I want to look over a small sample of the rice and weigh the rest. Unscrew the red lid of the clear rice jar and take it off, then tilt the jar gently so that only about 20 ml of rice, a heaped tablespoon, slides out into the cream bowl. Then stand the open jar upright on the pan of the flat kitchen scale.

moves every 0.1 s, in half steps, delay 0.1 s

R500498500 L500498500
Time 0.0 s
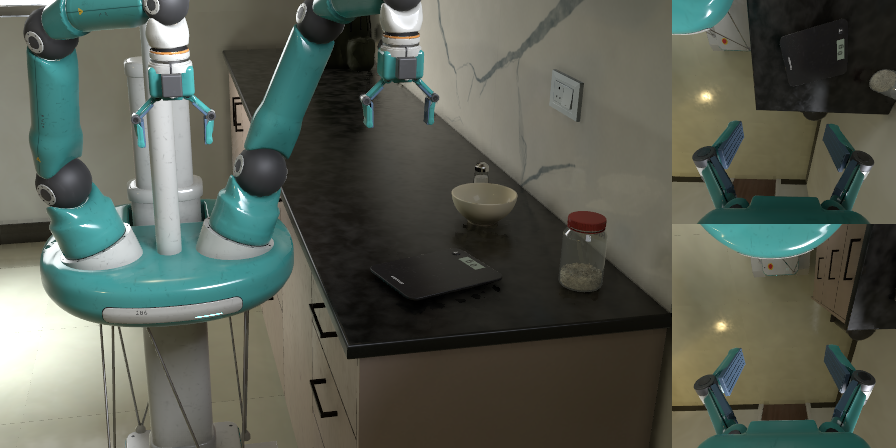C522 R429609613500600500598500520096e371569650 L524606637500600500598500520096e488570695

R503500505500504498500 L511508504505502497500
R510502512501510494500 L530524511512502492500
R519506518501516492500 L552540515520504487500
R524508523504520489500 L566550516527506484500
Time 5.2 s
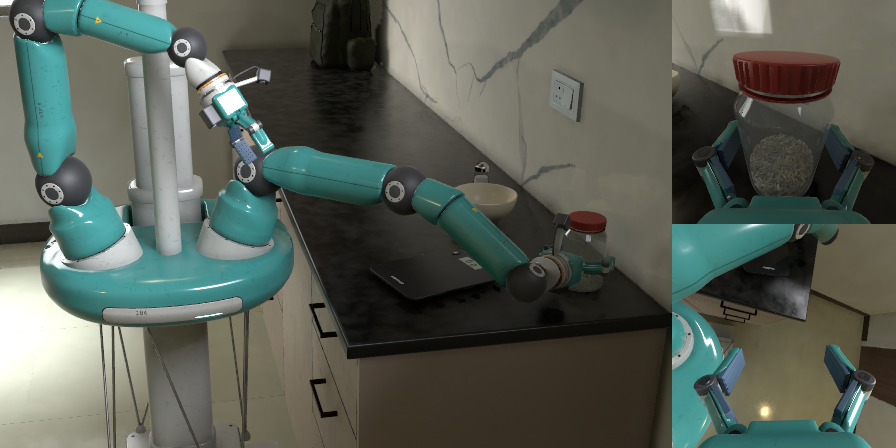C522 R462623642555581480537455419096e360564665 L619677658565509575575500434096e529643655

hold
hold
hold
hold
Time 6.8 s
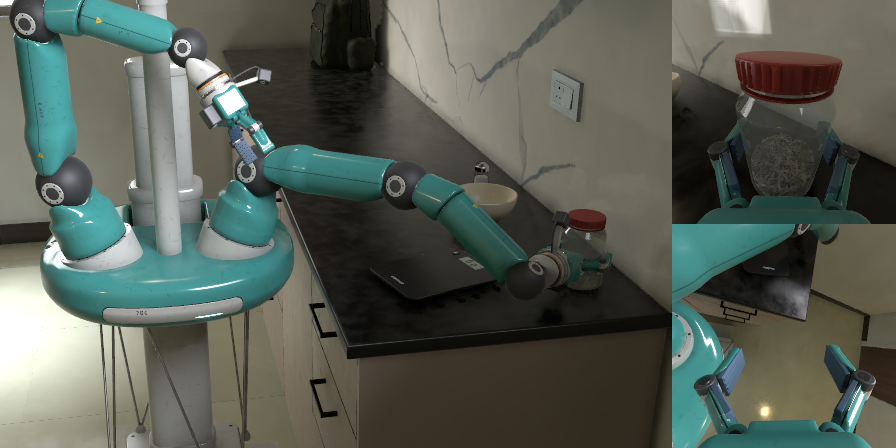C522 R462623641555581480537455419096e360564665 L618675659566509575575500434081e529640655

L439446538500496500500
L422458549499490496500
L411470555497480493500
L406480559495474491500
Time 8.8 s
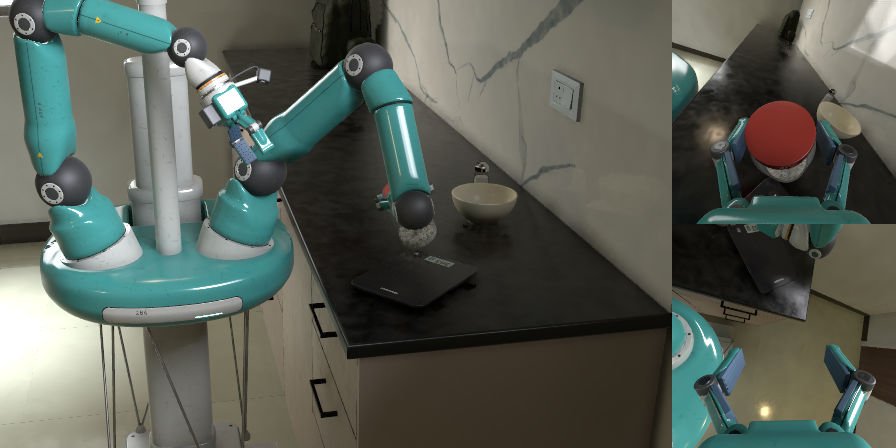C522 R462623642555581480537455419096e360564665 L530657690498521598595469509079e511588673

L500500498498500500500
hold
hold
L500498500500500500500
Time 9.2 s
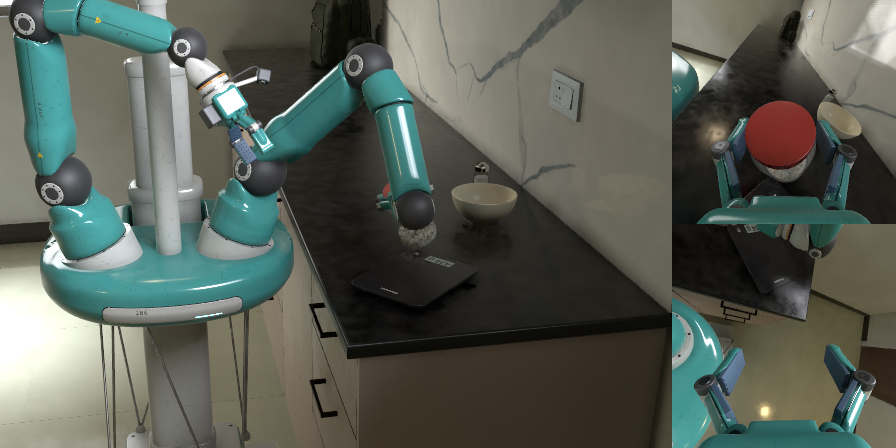C522 R462623642555581480537455419096e360564665 L530657689497521598595469509079e511589672

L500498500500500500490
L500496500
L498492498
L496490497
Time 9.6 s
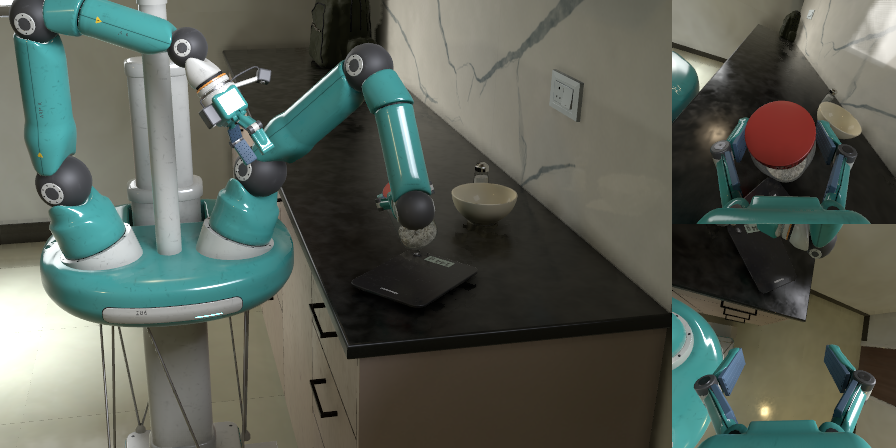C522 R462623642555581480537455419096e360564665 L530657689497521598595469509079e511589673

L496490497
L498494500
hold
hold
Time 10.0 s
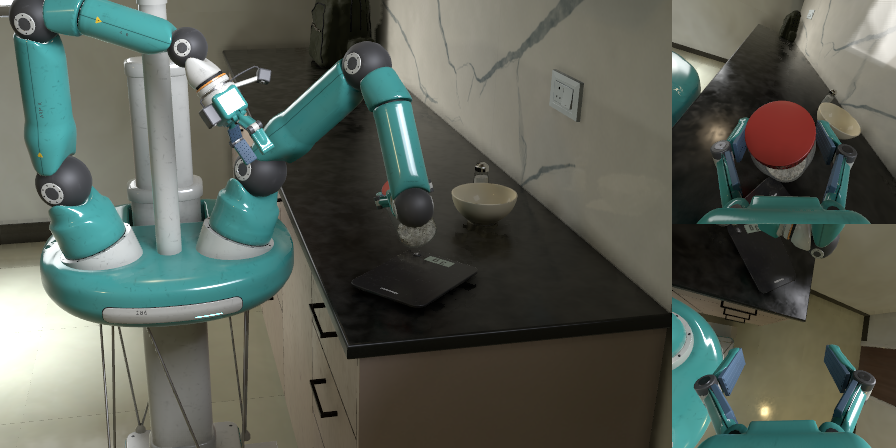C522 R462623642555581480537455419096e360564665 L529656689497521598595469509078e510588673

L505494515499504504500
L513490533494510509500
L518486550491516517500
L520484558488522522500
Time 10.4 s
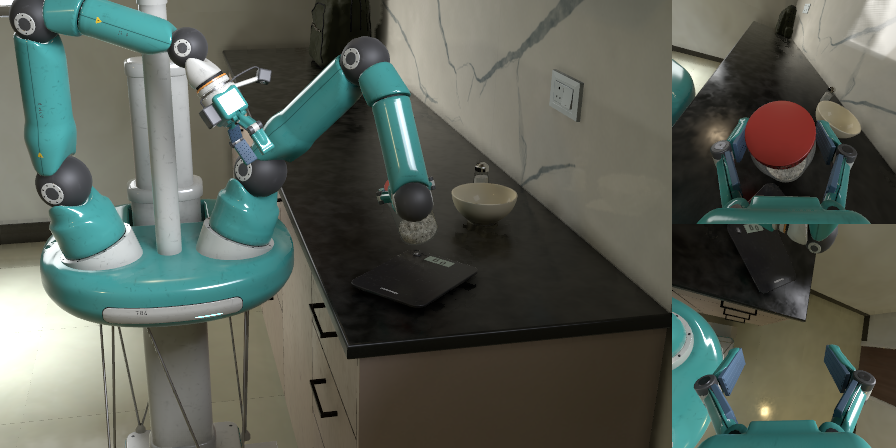C522 R462623642555581480537455419096e360564665 L531655693501524597596474506078e509586676

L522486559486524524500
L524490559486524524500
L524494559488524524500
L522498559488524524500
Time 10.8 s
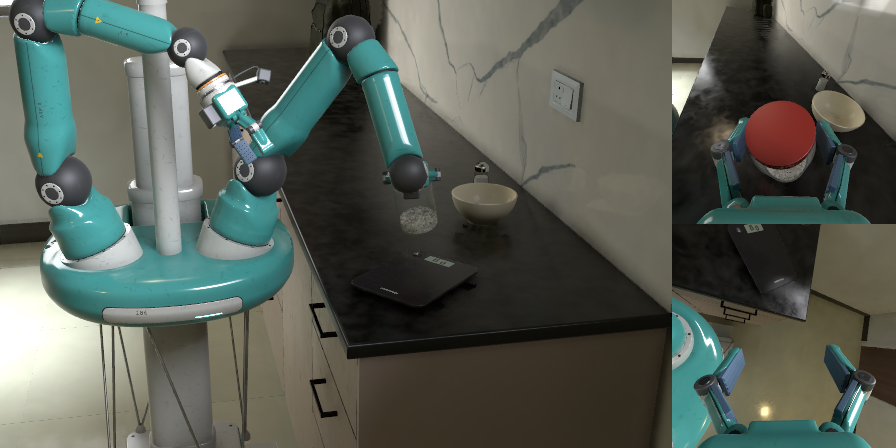C522 R462623642555581480537455419096e360564665 L536653706512535593599492490078e502578687

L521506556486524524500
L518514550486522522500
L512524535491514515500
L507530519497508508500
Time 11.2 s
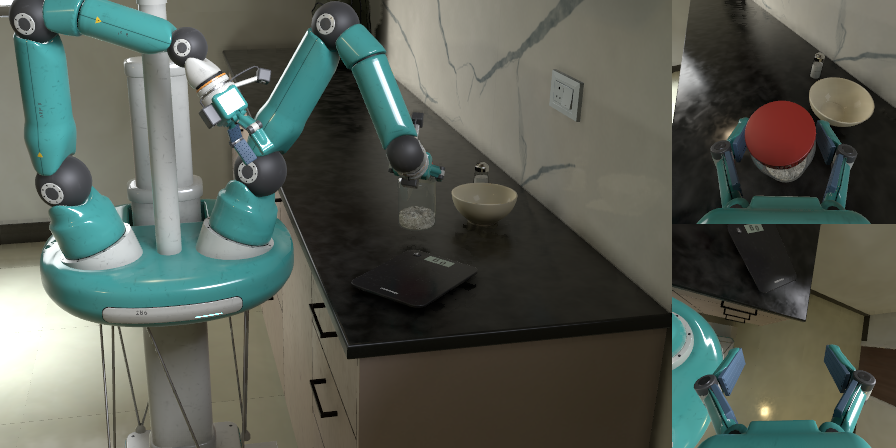C522 R462623642555581480537455419096e360564665 L540656718520546587596507474078e495573697

L503528509
L500520502
L498510500
L498502500498500502518
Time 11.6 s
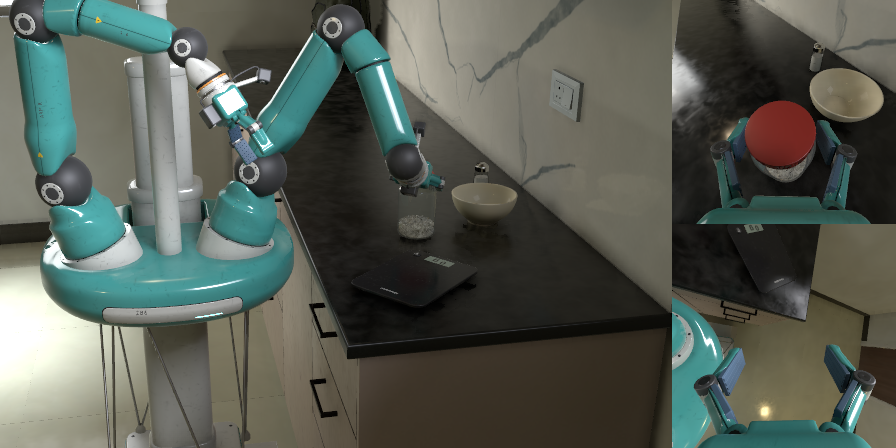C522 R462623642555581480537455419096e360564665 L541661720521547586596508472078e498574696

L500498500
hold
hold
hold
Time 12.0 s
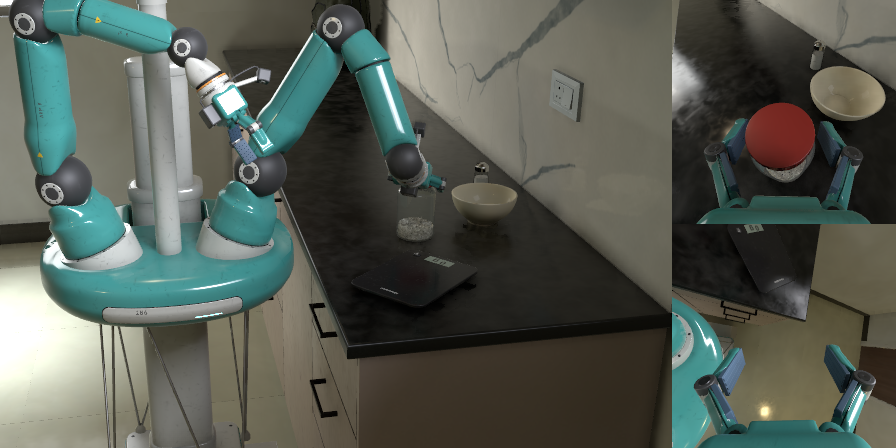C522 R462623642555581480537455419096e360564665 L541662720521548585596509472090e498574696

hold
hold
hold
hold
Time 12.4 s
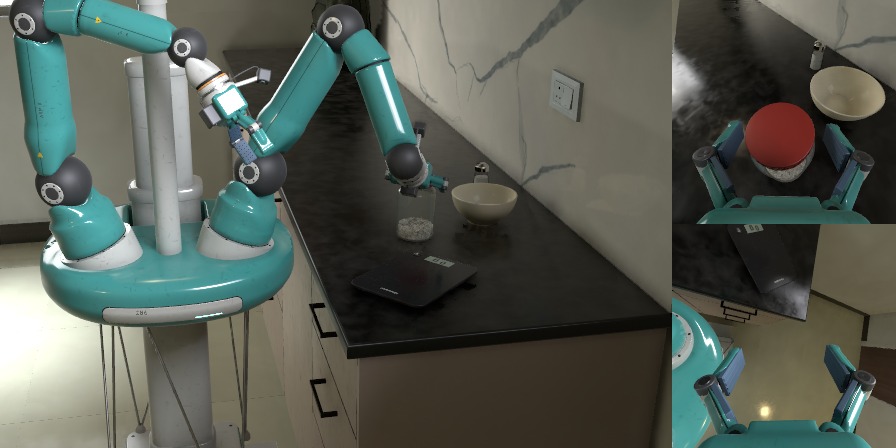C522 R462623642555581480537455419096e360564665 L541662720521548585596509472096e498574696

hold
hold
L494486479
L488476453
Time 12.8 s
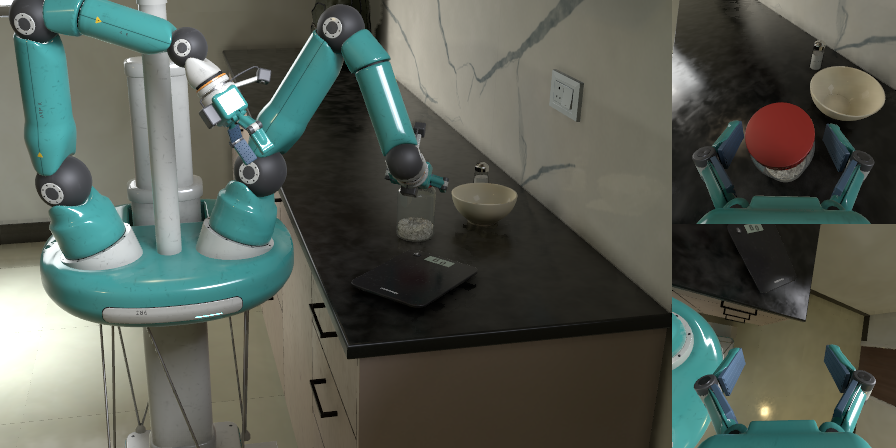C522 R462623642555581480537455419096e360564665 L541661719521548585596509472096e498574696

L482472428496502501500
L477476413489504506500
L473488402480506509500
L469500399472508511500
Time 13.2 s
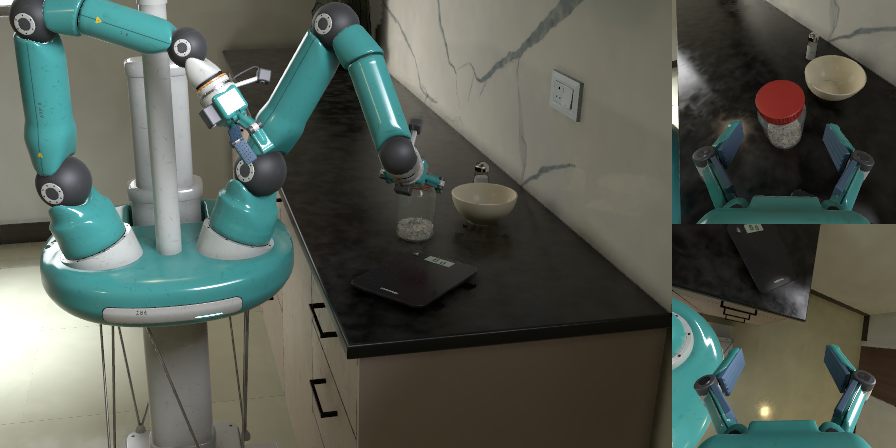C522 R462623642555581480537455419096e360564665 L536656703521553582595509469096e495573695

L469510397467508513500
L469520399467510515500
L471526401467510515500
L470528403467510515500
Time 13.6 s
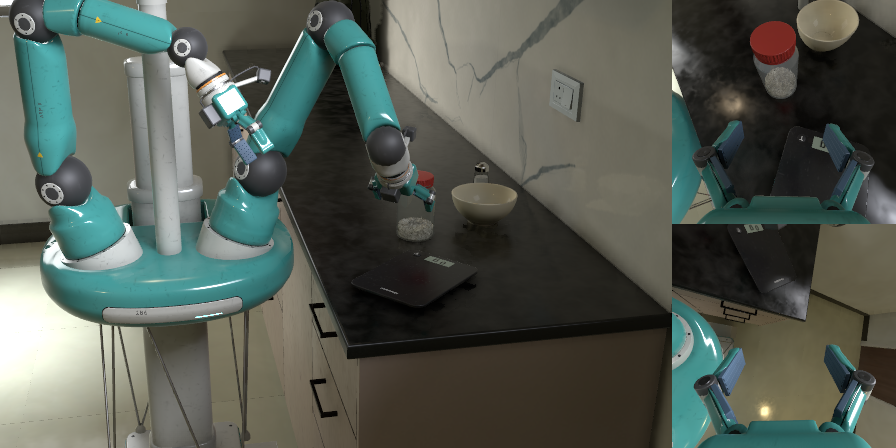C522 R462623642555581480537455419096e360564665 L530660681521572566591510460096e493572693

L470528403467512516500
L470528403465512516500
L471528401465512514500
L471526401465510514500
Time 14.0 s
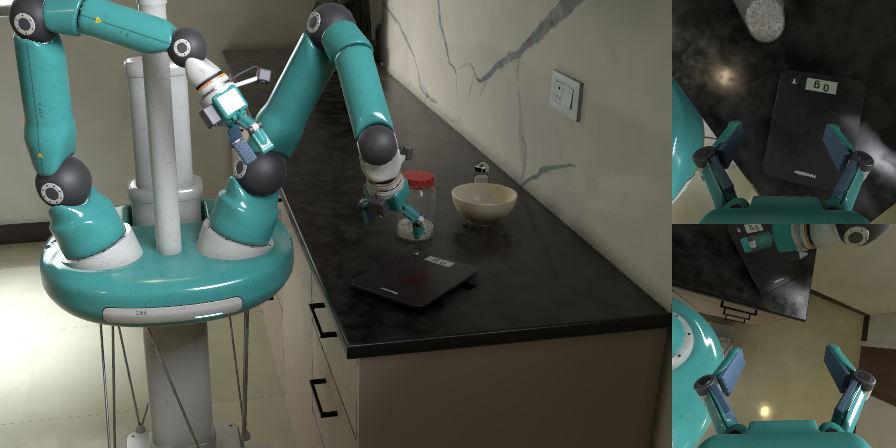C522 R462623642555581480537455419096e360564665 L524666660517588545586509450096e493572689

L469530399465510514500
L469534399467510513500
L472544406469510513500
L476554415472510511500
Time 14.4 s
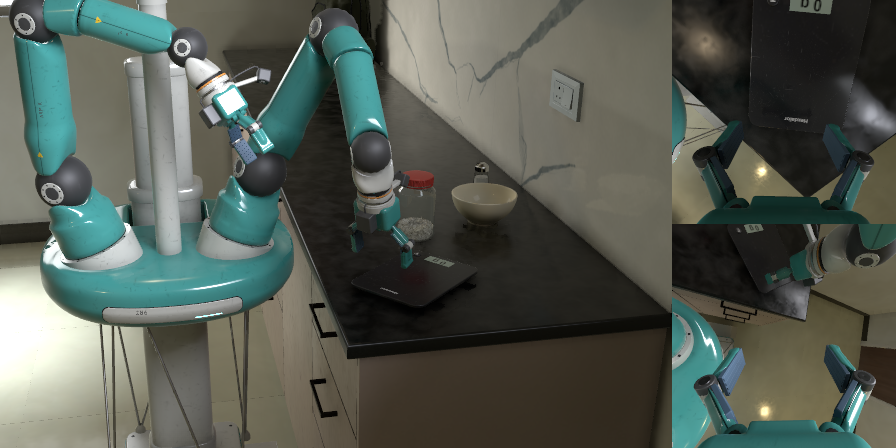C522 R462623642555581480537455419096e360564665 L517673639511597523581504442096e494574683

L486562441476508510500
L494562466483504507500
L500554488
L502542500496500501500
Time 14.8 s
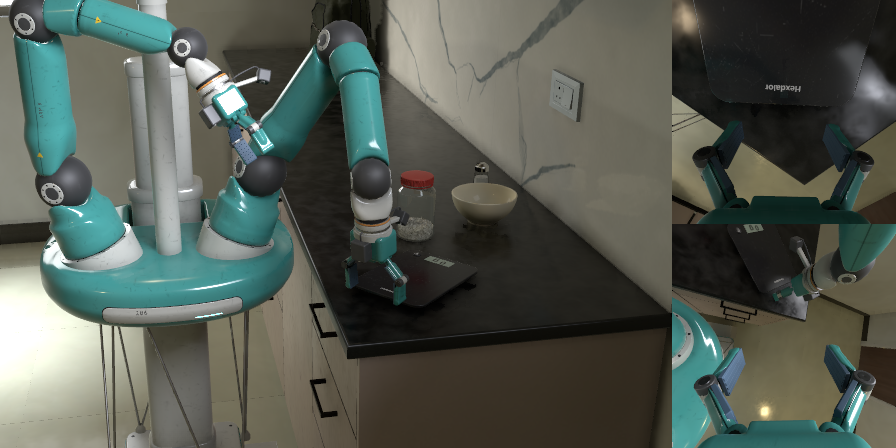C522 R462623642555581480537455419096e360564665 L514686628506599509579501438096e498578675

L506524509
L511506516498502500500
L512498522498506500500
L508496526500512500500
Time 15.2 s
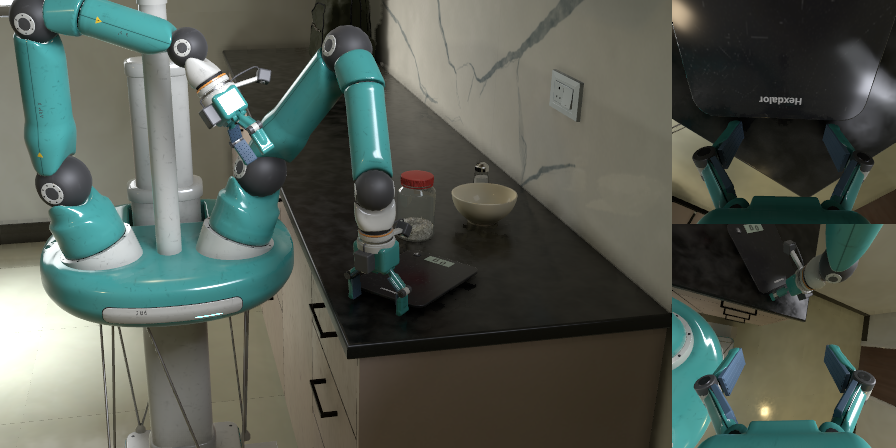C522 R462623642555581480537455419096e360564665 L516691630505600507578500437096e501580673

L505496527500520500500
L506498534500526498500
L506498538500530498500
L506496538500530500500
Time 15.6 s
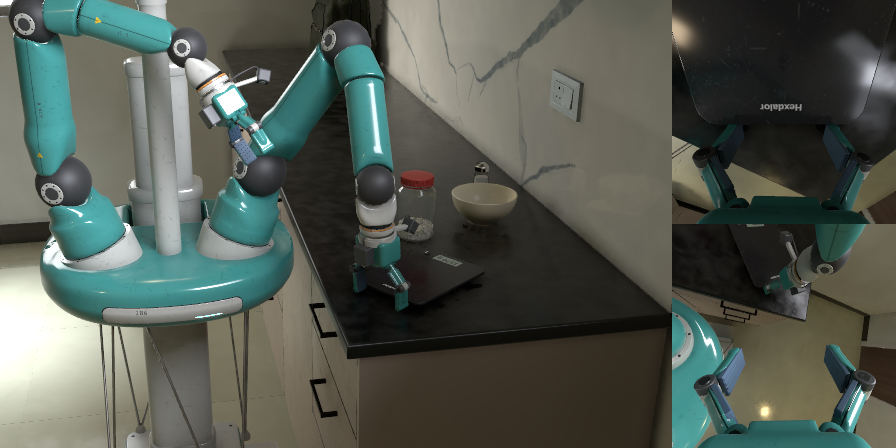C522 R462623641555581480537455419096e360564665 L517691636507600506568500426096e500579677

L508496536502526500500
L509498532502524500500
L507498528500520500500
L504494523500516500500
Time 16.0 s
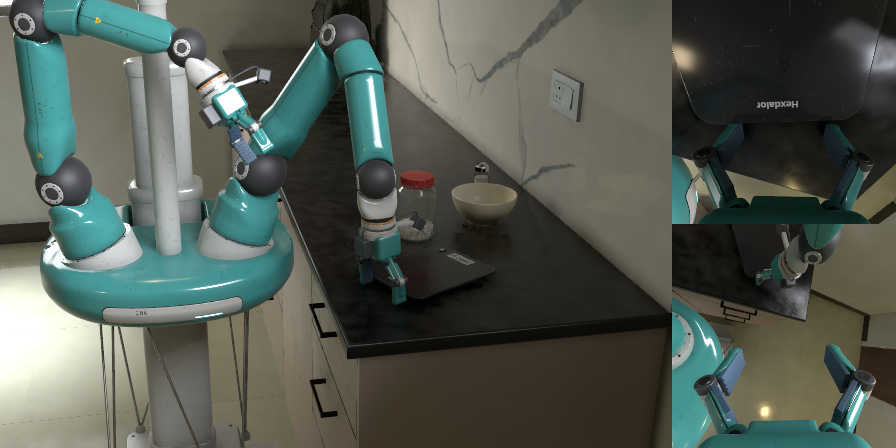C522 R462623642555581480537455419096e360564665 L519691643508600505553500415096e499577683

L500472512500510500500
L495448505502504498500
L496438511509496494500
L498442524519488487500
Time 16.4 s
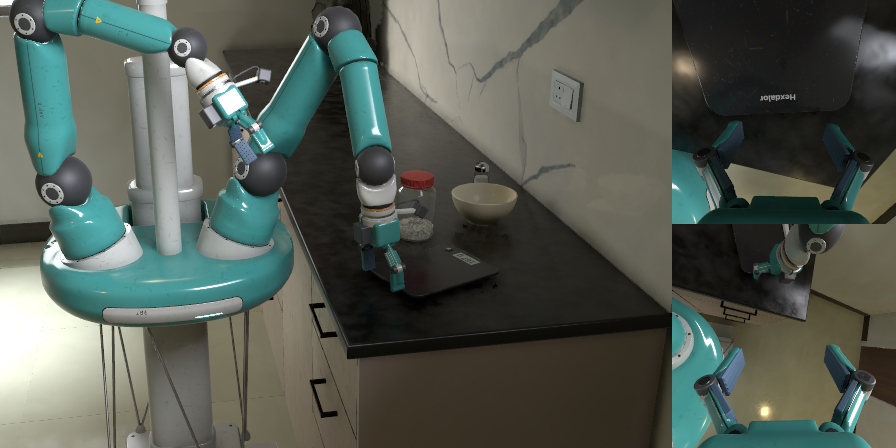C522 R462623642555581480537455419096e360564665 L518684646509599505548500412096e496574688

L504454535524486482500
L511466541526486480500
L514478545528484479500
L516484546528484479500
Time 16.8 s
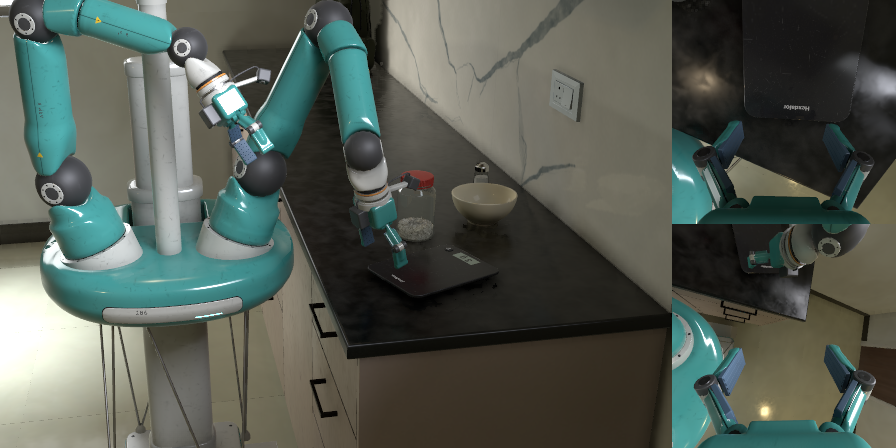C522 R462623642555581480537455419096e360564665 L520675654521595524557508418096e492572691

L515486543526484478500
L515488543526484478500
L515488543526484478500
L513486541528484479500
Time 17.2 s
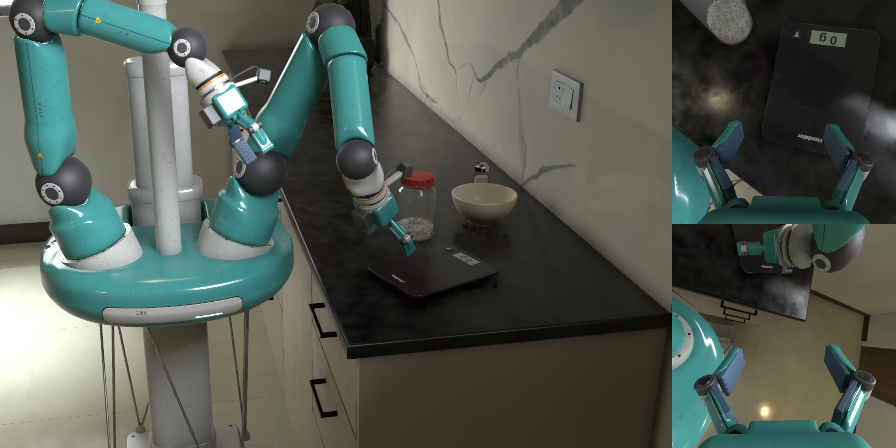C522 R462623642555581480537455419096e360564665 L523672663531584545568513428096e493572688

L513486541528484479500
L513488541526486478500
L513488541526486480500
L513486541526484480500
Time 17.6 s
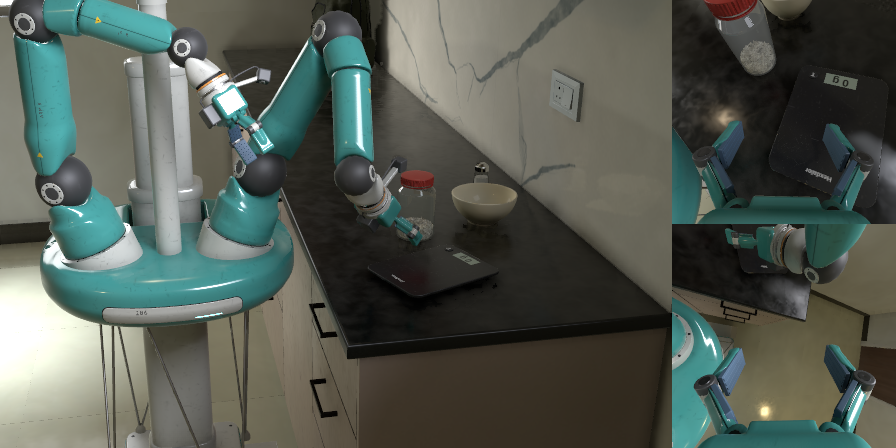C522 R462623642555581480537455419096e360564665 L526670672537568563578514439096e496575682

L513486541526484478500
L513486543528484479500
L513490543528484479500
L513494543526486478500
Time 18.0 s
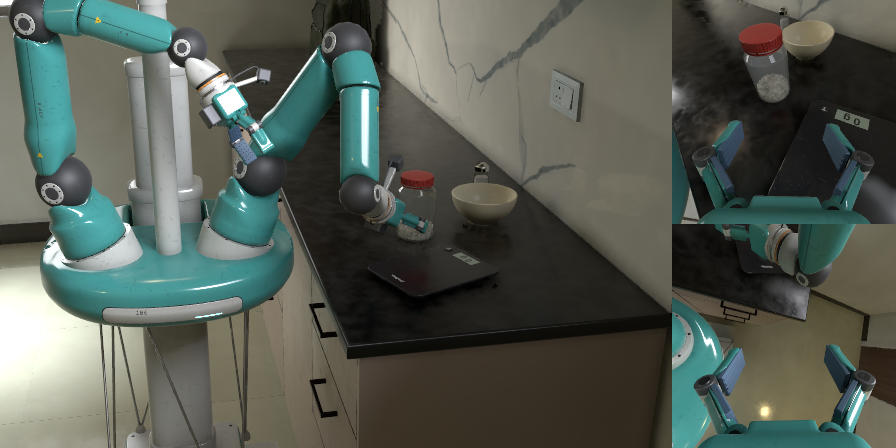C522 R462623642555581480537455419096e360564665 L529667681537547580587512452096e500579676

L512498545526486478500
L512504545526484478500
L512512545526484480500
L511518541525486482500
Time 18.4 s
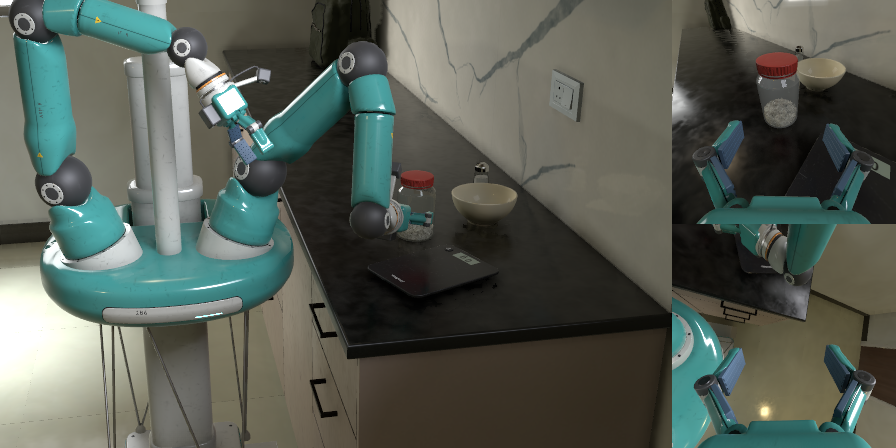C522 R462623642555581480537455419096e360564665 L532668690533525591593506464096e508587670

L508518534521488483500
L506516523515492486500
L502510513507496493500
hold
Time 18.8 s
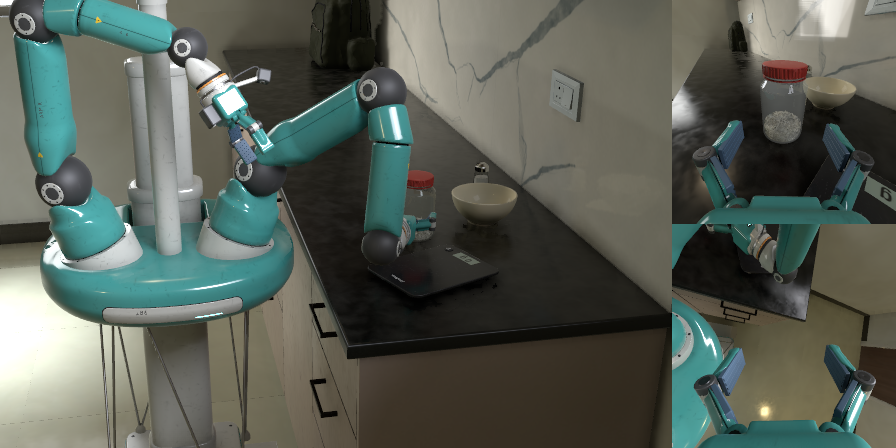C522 R462623642555581480537455419096e360564665 L534672697528509596596500472096e517598666

hold
L500498500
L501500504
L506508521
L513516543
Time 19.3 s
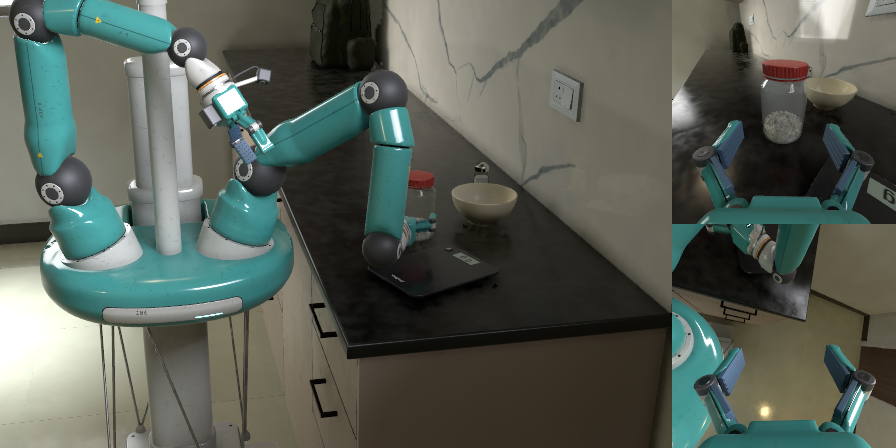C522 R462623642555581480537455419096e360564665 L534672697528508596596500472096e518600666

L520518562
L521514575
L520508571
L516504558
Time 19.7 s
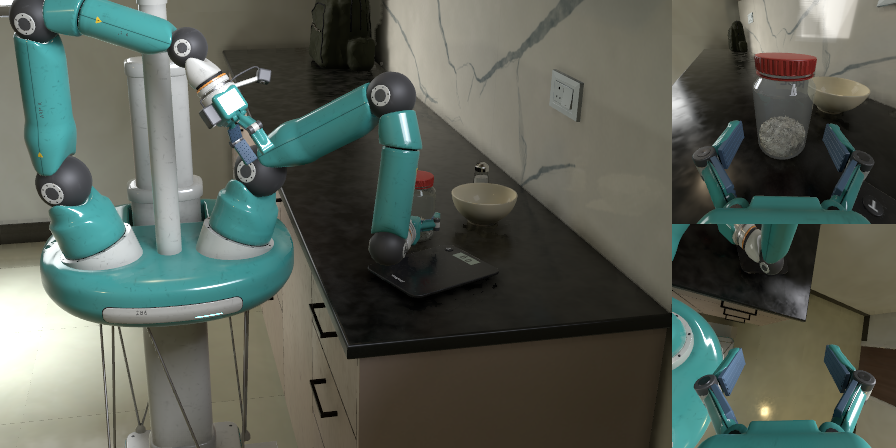C522 R462623642555581480537455419096e360564665 L537676709528508596596500472096e522602673

L514502545
L512502539
L506500523
hold
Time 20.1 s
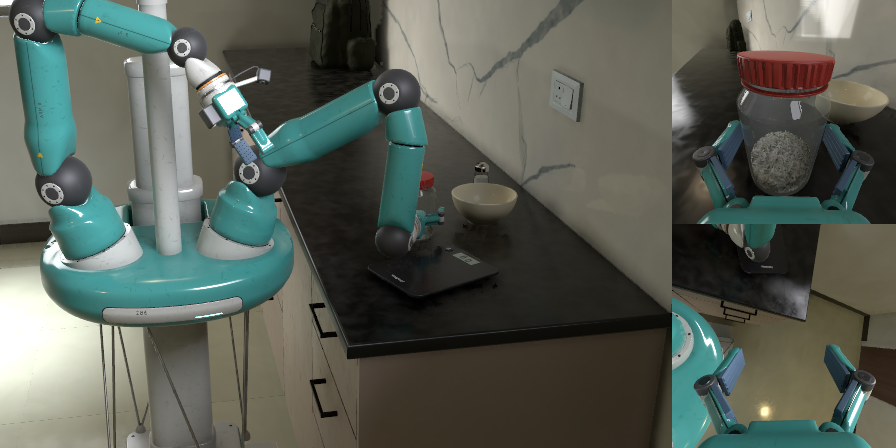C522 R462623642555581480537455419096e360564665 L540677720528508596596500472096e525602680

hold
L500498500500500502479
L500498500
hold
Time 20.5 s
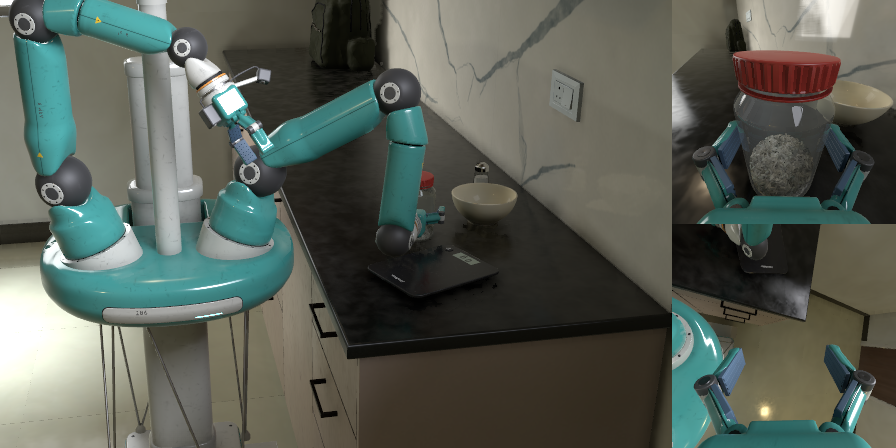C522 R462623642555581480537455419096e360564665 L541677721528509596596500472096e525602681

hold
hold
hold
hold
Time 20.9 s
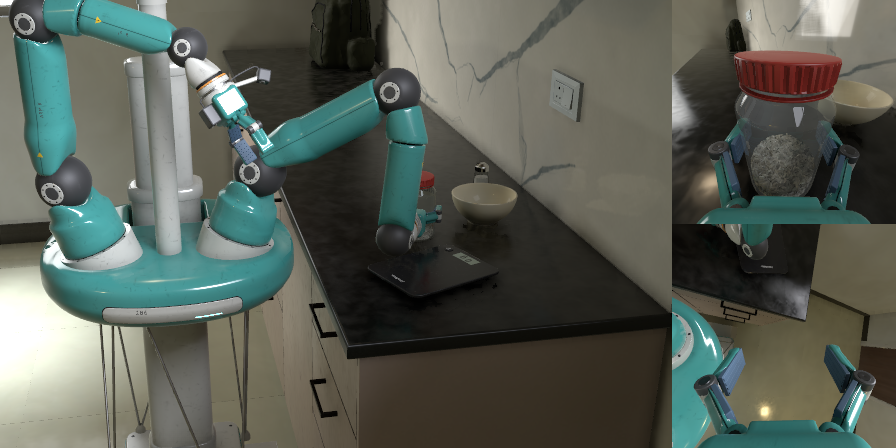C522 R462623642555581480537455419096e360564665 L541677721528509596596501472081e525602681

L500498500498500500492
hold
hold
hold
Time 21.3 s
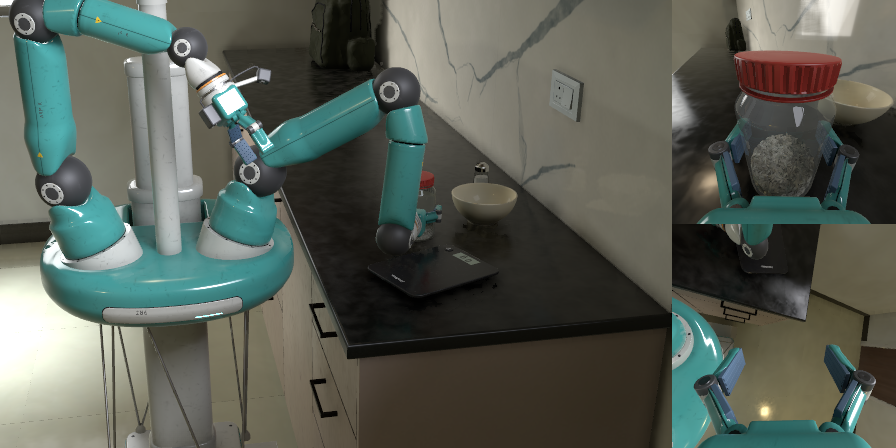C522 R462623642555581480537455419096e360564665 L541677721528509596596500472081e525601681

hold
L494474497
L485450491
L462438475499494496500
L438440459499488492500
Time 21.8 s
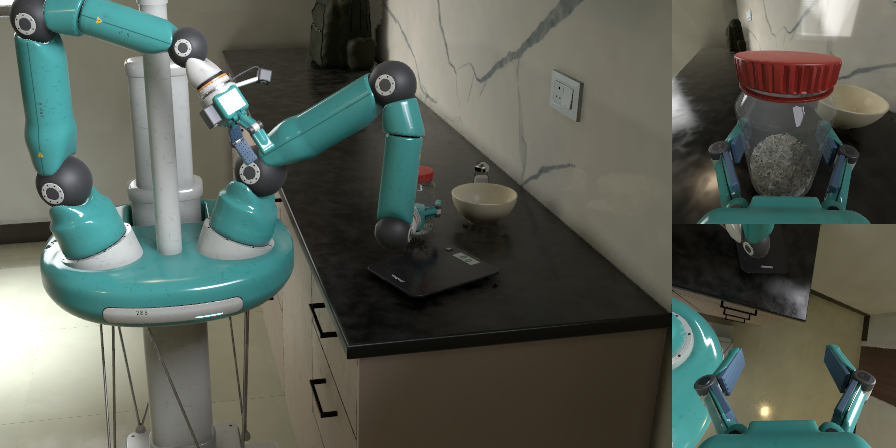C522 R462623642555581480537455419096e360564665 L539673720528510596596500472081e521597681

L422454446496480489500
L415466440494474487500
L411476440493470484500
L411482438491466482500
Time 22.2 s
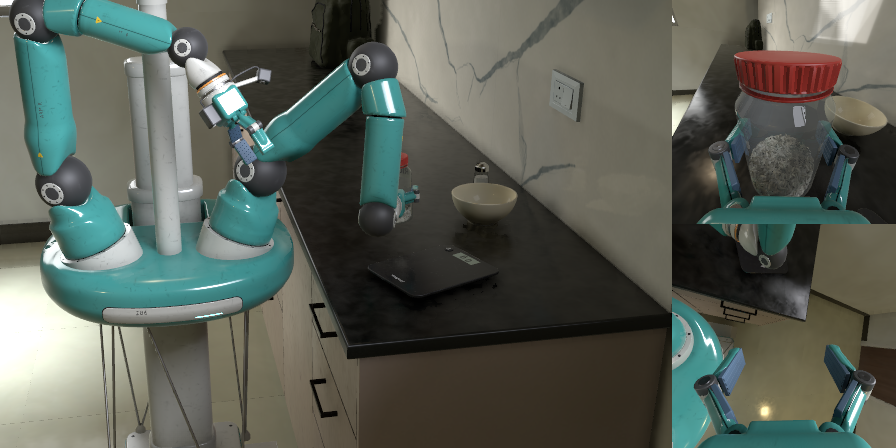C522 R462623642555581480537455419096e360564665 L524663709516511598598492484081e512588677

L418484433489466482500
L423484428489466484500
L430486425486466485500
L437486420486466485500
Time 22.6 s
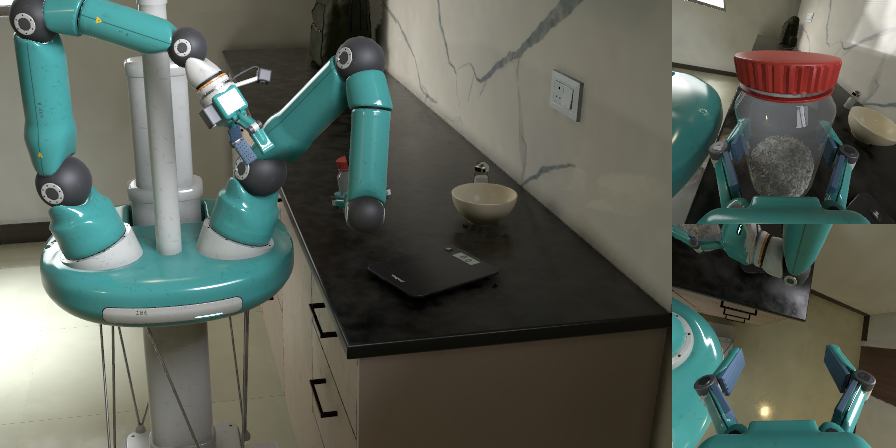C522 R462623642555581480537455419096e360564665 L506660695495518598597479508081e506585671

L442486417485468483500
L446486413484468485500
L451486410482468487500
L456488405482470487500
